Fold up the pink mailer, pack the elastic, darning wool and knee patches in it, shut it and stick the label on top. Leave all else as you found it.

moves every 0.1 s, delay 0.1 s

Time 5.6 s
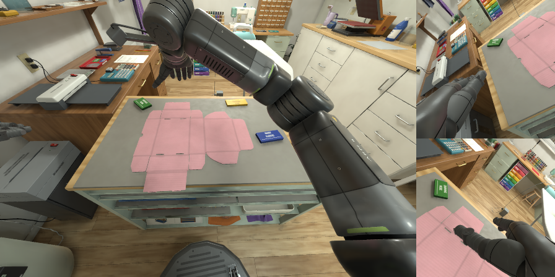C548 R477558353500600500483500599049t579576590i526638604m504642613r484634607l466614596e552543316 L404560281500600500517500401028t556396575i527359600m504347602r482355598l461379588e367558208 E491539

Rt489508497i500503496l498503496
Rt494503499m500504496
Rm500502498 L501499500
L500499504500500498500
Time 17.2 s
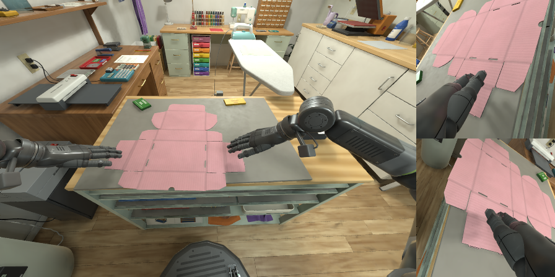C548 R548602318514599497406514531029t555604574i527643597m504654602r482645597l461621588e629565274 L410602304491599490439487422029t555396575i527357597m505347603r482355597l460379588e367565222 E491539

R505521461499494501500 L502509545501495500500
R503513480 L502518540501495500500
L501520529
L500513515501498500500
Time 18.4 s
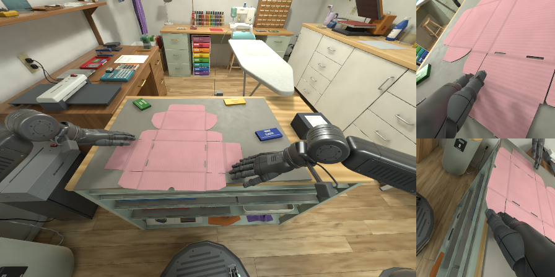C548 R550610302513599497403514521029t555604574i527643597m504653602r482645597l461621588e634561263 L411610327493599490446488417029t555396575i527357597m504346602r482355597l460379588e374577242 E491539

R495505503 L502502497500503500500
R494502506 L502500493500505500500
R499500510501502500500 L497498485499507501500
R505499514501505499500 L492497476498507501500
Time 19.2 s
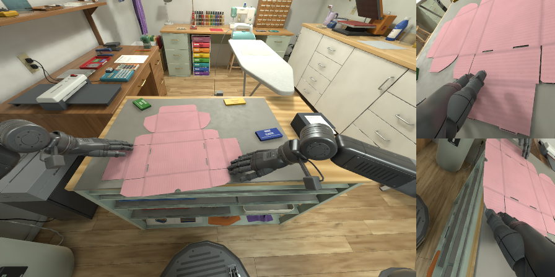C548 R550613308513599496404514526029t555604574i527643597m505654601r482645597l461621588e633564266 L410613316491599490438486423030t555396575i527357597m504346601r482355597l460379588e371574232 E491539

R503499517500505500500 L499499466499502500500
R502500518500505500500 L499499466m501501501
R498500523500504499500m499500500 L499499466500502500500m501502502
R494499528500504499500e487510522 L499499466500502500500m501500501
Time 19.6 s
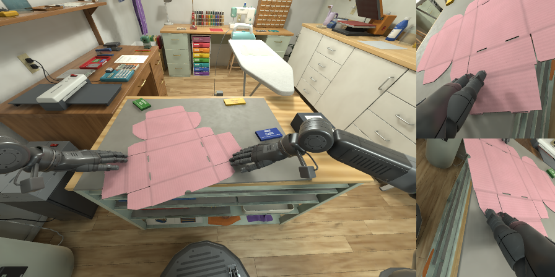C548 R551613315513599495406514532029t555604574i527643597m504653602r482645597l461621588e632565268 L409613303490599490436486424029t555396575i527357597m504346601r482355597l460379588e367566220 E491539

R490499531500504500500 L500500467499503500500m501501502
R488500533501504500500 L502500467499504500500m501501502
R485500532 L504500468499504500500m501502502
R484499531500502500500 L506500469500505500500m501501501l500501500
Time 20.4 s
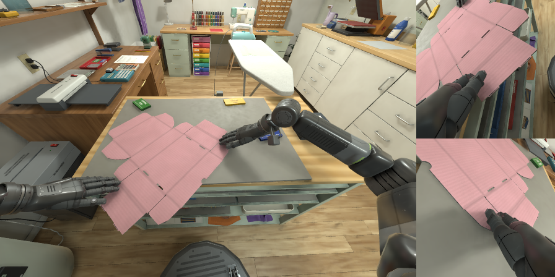C548 R540613339512599494409514539029t555604574i527643597m504653602r482645597l461621588e616575288 L412613278489599491429486431029t555396575i527357597m505346602r482355597l461382591e368541200 E491539

R468500534501501500500 L498500497m500502502
R466500533501502500500 L498500498
R464501529501506501500 L499499499500500500500m500502502
R462502525502509502500 L499499500
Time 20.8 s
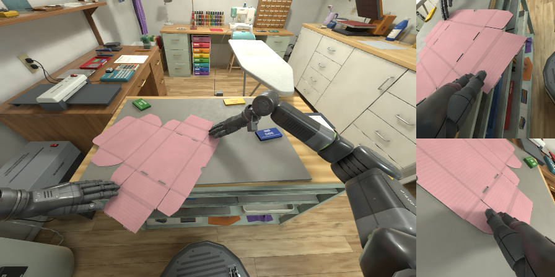C548 R528613353512599494409513540029t555604574i527643597m504653602r482645597l461621588e602577299 L412613276489599490428486432029t555396575i527357597m505347602r482355597l460379588e369538198 E491539

R461503522502511503500e469501517 L497499502500498500500
R463502519502510503500m500500501 L495499504500497500500
R476501512 L496499503m499501502
R491500505501502500500 L498499500m498501502
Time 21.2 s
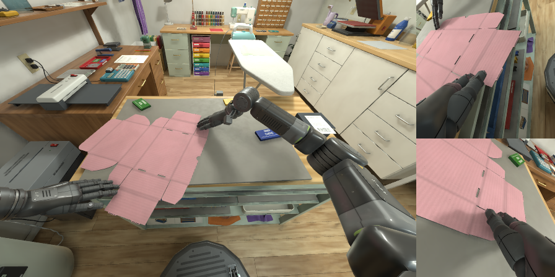C548 R513614362508600494415509552029t555604574i527643597m505654601r482645597l461621588e590578306 L411613277490599491429486431029t555396575i527357597m506347602r482355597l460379588e369538198 E491539

R504497502501502500500m500500501 L497498496500499501500m498501501
R509494502501503500500 L494494493500497501500m497500500
R509484502501504500500 L493484492e506488488
R505474499500502501500m500502497 L492475494500498500500m499500500
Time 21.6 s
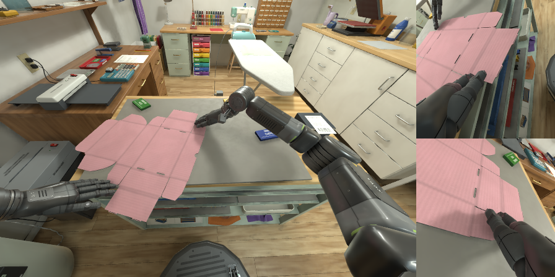C548 R511614364507600495417509555029t555604574i527643597m504653603r482645597l461621588e588578306 L409612276490599491430486430029t555396575i527357597m504347603r482355597l460379588e370536197 E491539

R495471487501496503500m500502497 L483472501502498498500m501500500
R485476475502489505500 L470477508503498497500m501500499
R477486465502485506500m500501498 L459486513505498495500
R474494462502483506500m500501498 L453496515506498495500
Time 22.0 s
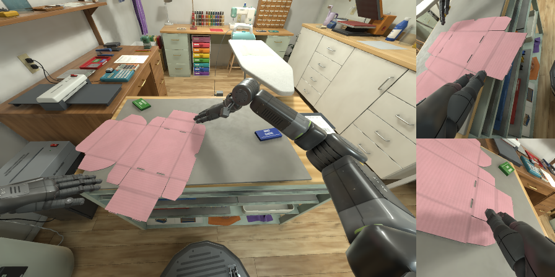C548 R510604360504600497414505551028t555604574i527643597m504652604r482645597l461621588e590575306 L402603276492599493432489427029t555396575i527357597m504347603r482355597l460379588e372532191 E491539

R474501461502483506500m500502497 L452503516506497495500
R474505460502483507500 L452507516506498495500
R474509460502483507500m500503496 L453510515506498495500
R475514462502483507500 L456515515506498495500
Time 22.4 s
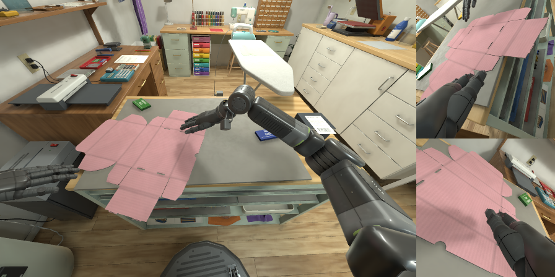C548 R500604347497600500406497533028t555604574i527643597m504651606r482645597l461621588e590580305 L386603282499600499434499425029t555396575i527357597m504347602r482355597l460379588e371536192 E491539

R477524466502485506500 L463524513505498496500
R482531472501488505500 L472531510504498498500
R490523483501493503500 L485523506502499499500
R497509493 L495509502
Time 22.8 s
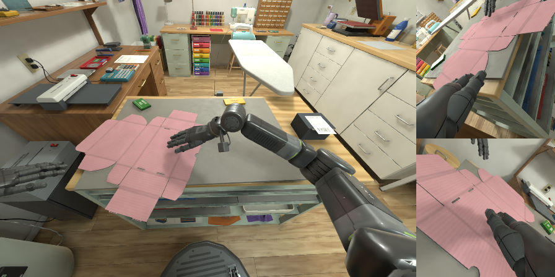C548 R490613331488599501401488510028t555604574i527643597m504651606r482645597l461621588e589588302 L369613288506600508436510424029t555396575i527357597m504347602r482355597l460379588e369544198 E491539

hold
hold
hold
hold
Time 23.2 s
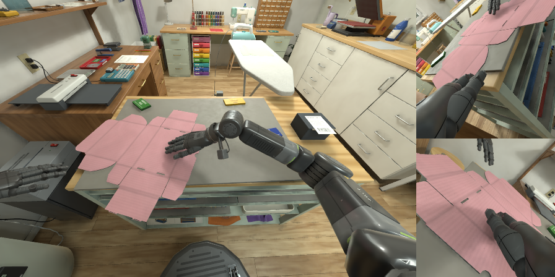C548 R488615330487599501401486508028t555604574i527643597m504651606r482645597l461621588e589589301 L367615289506599508437510423029t555396575i527357597m504347602r482355597l460379588e368545199 E491539

R502500500
hold
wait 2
R502506500500499500500 L505504500500499500500
R502513500 L508510500
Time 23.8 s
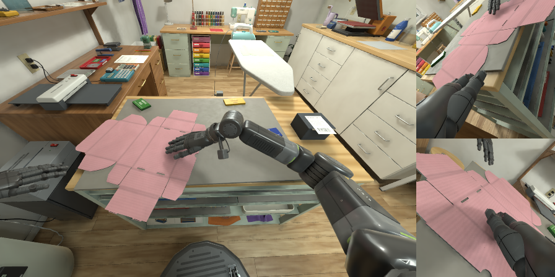C548 R489615330487599501401486508028t555604574i527643597m504651606r482645597l461621588e589589301 L367615289506599508437510423029t555396575i527357597m504347602r482355597l460379588e368545199 E491539

R502518499500498500500 L510514500500499500500
R502516499 L510513501
R502512499 L513509507500499500500
Rm501501499 L515504515
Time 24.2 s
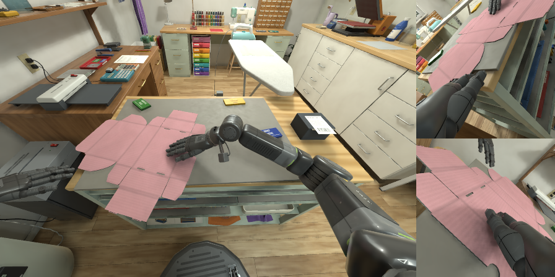C548 R489620330486599502401486506029t555604574i527643597m504653603r482645597l461621588e589592299 L369619289506599508438510423029t555396575i527357597m504347602r482355597l460379588e368546200 E491539

Rr500499501 L517500521
Rr500501499 L517497522501500500500m500501501
Rm502499501r500501499 L517489521505504496500m500501501
Rm502498501r501500499l500499500 L519482521510508491500i501498498m500500501
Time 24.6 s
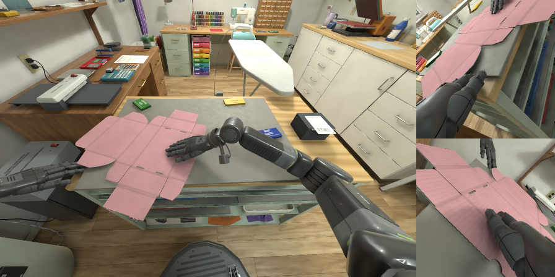C548 R489622330484599502402484506031t555604574i527645595m503657598r482646596l461621588e590593299 L375622295506599508438510422028t555396575i526357598m504348602r482355597l460379588e367550204 E491539

Ri501498503r501499501 L520483522512511488500i502497497r501499499
Ri501497503m503497503r501499500 L519489525512512488500m501498498r501500500
Ri501498502m503496503r501497503l499504495 L521495528510514489500m501496496r500500499
Ri501497503m503496503 L524497532508517492500i500499499r500499499
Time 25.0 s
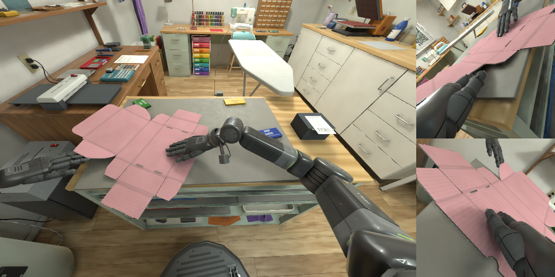C548 R489622331484599502402484507032t555604574i526645595m503657598r482647595l461618591e590593299 L383616305522595521432530433028t555396575i527357597m504350605r482354597l460379588e367555209 E491539

Ri501497503m503497502l499504495 L529496535505519495500m500496495r500501500
Rm503497502r500497503 L533494537502520499500r500501501
Rm503497501 L537493533498519504500m500496496r500501501
Ri500497503m503498501r500497503 L540492528496517509500i501496495m500497497e512507548
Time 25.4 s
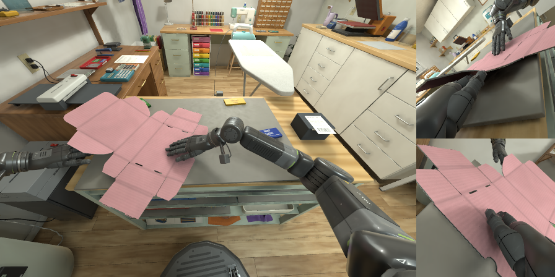C548 R489621331483598502402483507031t555604574i527644596m504657598r483645596l461620588e590593298 L393615318535592521421540454029t555396575i526358599m505347602r482356598l460379588e369568226 E491539

Rm503499499 L540488517494513514500i502495494
Rm503495504r499497504 L537483508494509517500i502495493m501498497l500501500
R501507497498499495500i499496504m502493507 L534478499493505519500i502495493m501500499
Ri499497504m502494507 L534478493494502519500i503496494m501502501
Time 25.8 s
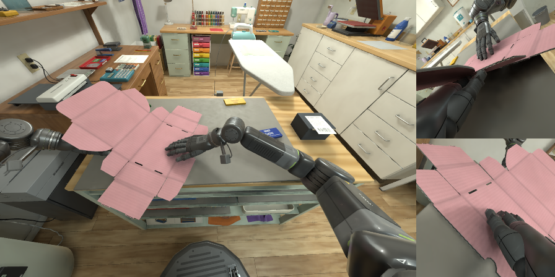C548 R489620330482598503402481506032t555604574i528644596m505658594r483647594l461620589e591593298 L407612326522597508408524467030t556396575i525358599m504345600r482355597l460379588e372568241 E491539

Rm502494508r498496505 L540488489495500516500t500499498i504497495l499496495
Rm501494508r498496506 L546499488497500511500m500501500
Ri498497504m500494509r497496506 L537503492t497497497m500498498
Rr499495506 L522500497i506492488
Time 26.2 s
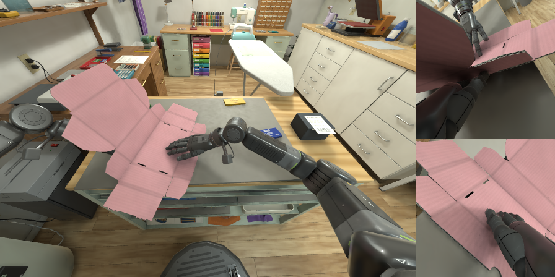C547 R489620331479598503402479506031t555604574i527643597m506657596r483646596l461620588e591593298 L416608324502600501405502468027t559399577i524363604m504350607r482355597l461381590e372565245 E491539

Rm499494509r500496505 L511496500500500500500t492495496i507490486m501495493
Rm499493509 Lt491494496i506489485m501494493l500498497
Rr501496504 Lt490494497i507487484m501494492
Ri501498503m499494507 Li507484481m502494492
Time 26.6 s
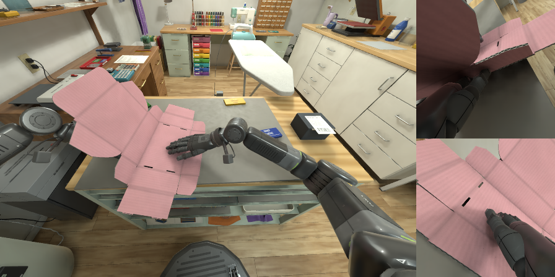C547 R490619331478597503403477506030t555604574i526643597m506656598r481645598l461620588e592593297 L422610322499600500405499468025t564399574i524367606m503351608r482355597l460379588e373565245 E491539

Rm499494507r502497503 Lt489495499i508483479m502494491
Ri501498502r502497502 Lt486494500i508482478m502494491
Ri501495505m498494508r502496503 Lt485495501i509482478m502494491
Ri501498502m498493508r503496503 L510495502t483495502i509482478m502494490
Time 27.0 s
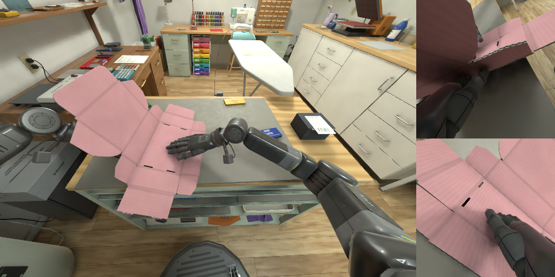C547 R489619331477597503403477506031t555604574i526644597m505656598r481645598l461621588e592593297 L422610322499600500405499468025t563398572i524366604m504349606r482355597l461379588e373565245 E491539

Ri502498501m498492509r503495505 Lt483495502i510482477m502494489
Rm498490511r503496504 Lt480495502m502493488
Ri502499500m498492510r503497504 Lt492498502i509484478m502493487
Ri502499500 Lt503501501i508485479m501491486
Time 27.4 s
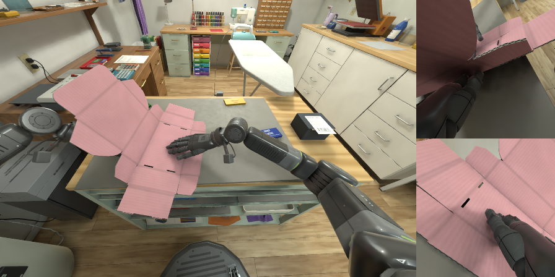C547 R490619331477597503403476506030t555604574i526642598m505656598r482643598l461621588e592593297 L421610322499600500406499467024t551394573i526361600m505348603r482355597l461379588e373565245 E491539

Ri502499499m498490511 Lt506502501i507486479m500492488
Ri503499499m498488513 L508493500m500493490
Ri503499498m497488513r502497503 L494486496t502501500m501493492
R498513496497499488500i503500497m497488513r502498503 L476480490t503501500i505490482e493489486
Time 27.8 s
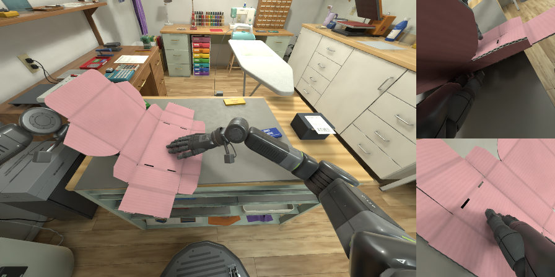C548 R490618331475597504403475507030t555604574i526642599m505656598r482643599l461621588e593593297 L421610322499600500406499467028t552395574i529355595m505347599r482355597l461379588e373565245 E491539

R507498501498502492500i502497501m497486515e499488508 L461477483501503499500t504501500i504490483e490486477
R519481508499506498500i502501497m496484517r501497504 L455481477i503491486m500498498
R528472515500509505500i500501500m496485515 L456487472501503498500i501495491m499504507
R530474516501510509500i499501500r499502498 L460493471t501501500i500499497m499506509
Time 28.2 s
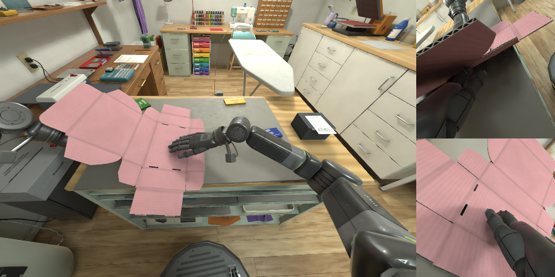C548 R492616332475597503404475509026t555604574i529642596m504648608r484642601l460621588e595591296 L409604316499600500405499470038t556396574i533346581m506340592r482355597l461379588e370561237 E491539

R522485511501507507500i498500501m501506494r499503497 L474496480500501500500t501500500i499501502m499505508
Ri498499502m502509492 L488498491t499500500i496504508m500503504
Rm502510491r499501498 Lt499500500i495506511m500501502
Rm501506494r499502498 Li496506510
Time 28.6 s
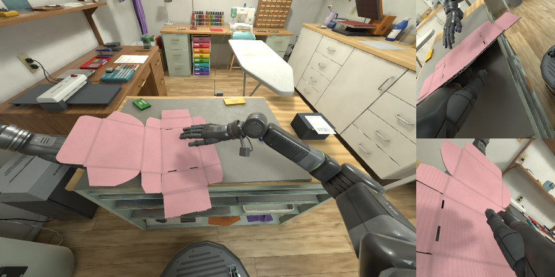C548 R499609337466594507408466518026t555604574i527644596m503648608r483645598l460621588e602590292 L397602308500600501404500471034t556396574i531348584m505346601r482355597l461379588e367559229 E491539

Rr499501498 Li498504506
Rr499500500l500499500
Rr500499501 Li499501501
L502499498
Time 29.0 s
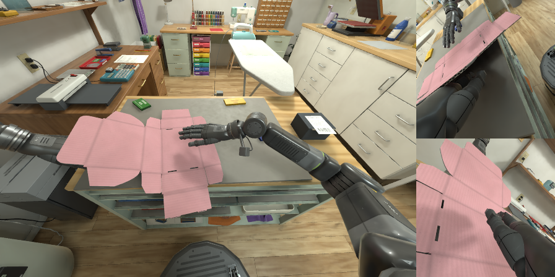C548 R499609337467594507408466518029t555604574i527643597m504654602r482646596l461621588e602590292 L397602308499600500404500471031t555396574i527354594m505346602r482355597l461379588e368559228 E491539

R501500499l499504495 Li500501501
Li500502502
R501499498
hold
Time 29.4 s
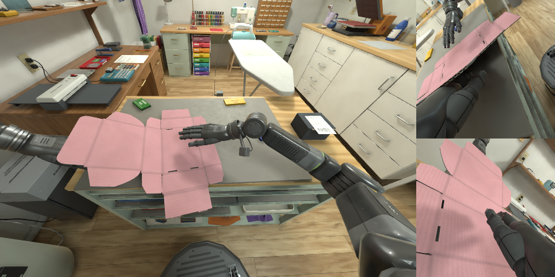C548 R499609337467594507408466518029t555604574i527643597m504654602r482645597l461619590e603590292 L398602308499600500404500471031t555396574i527355595m505346602r482355597l461379588e368559228 E491539

R501499499
Rt503498501i500499502m501499500l500500499
Rt519481511i498491510m500493506r501498502
Rt522452530i496479519m500483514r502489510l501500500 Ll500501500
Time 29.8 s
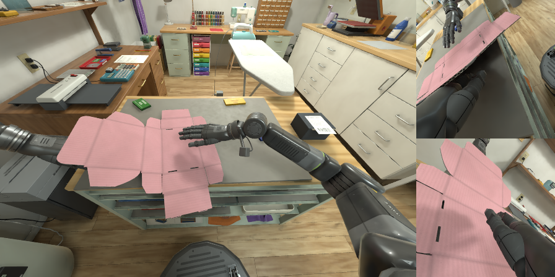C548 R500609337467594507408466518029t557603575i527643598m504653602r482645597l461620589e603590292 L398602308499600500404500471030t555396574i527357597m505346602r482355597l461379588e368559228 E491539

Rt501424544i495470522m500471518r503481516l505495505
Rt457408541i496472518m500462517r504475517l508493507
Rt441426523i498481510m500471510r503473515l508491508 Ll499496495
Rt456455505m500482504l506494505
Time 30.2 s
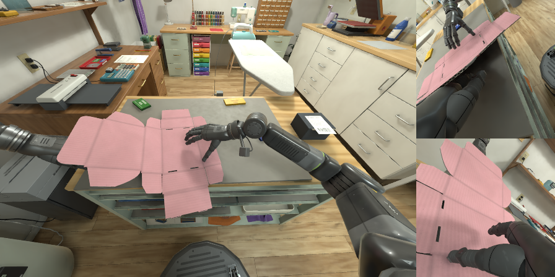C548 R500609337467594507408466518070t565534618i522615620m504624621r485627612l465614595e603590292 L398602308499600500404500471030t555396574i527357597m505346602r482355597l461382591e368559228 E491539

R504508501500500499500t458462496r501488505l503494504
Rt465465491l502495504
Rt492487499i500502499m500500501
R505514504t518508499i501513494m500508499r500503499
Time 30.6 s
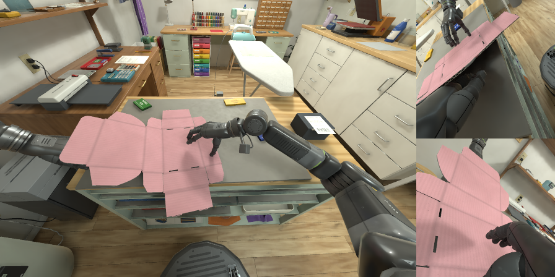C547 R499606337467594506408466519090t526501626i521606624m504606625r487607622l471604602e603589294 L398602309499600500404500471030t555396574i527357597m505346602r482355597l461379588e368559230 E491539

Rt546541487i503523488m500524494r499512496l498504497 L501499502
Rt550570468i505534476m500538483r497527486l494509494
Rt528586452m500536480r496531480l491514488
Rt489570458i503517485m500519488r497521485l491514486
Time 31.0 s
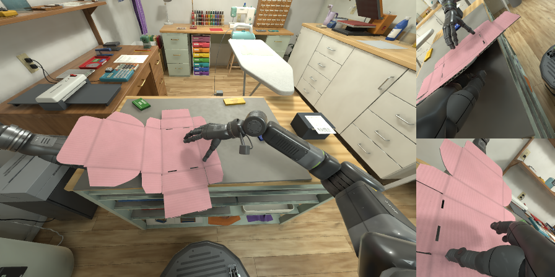C548 R500609336468595506407468519070t577548608i524631610m504637616r486625614l468610598e602589292 L398602308499600500404499471030t555396574i527357597m505346602r482355597l461379588e367559228 E491539

Ri501507493m500508492r498510491l494510488
Rt484515492i501504495m500504495r499506493l496506493
Rt492504499i501503496r499505495l498504495
R503500501500497499500i501503496
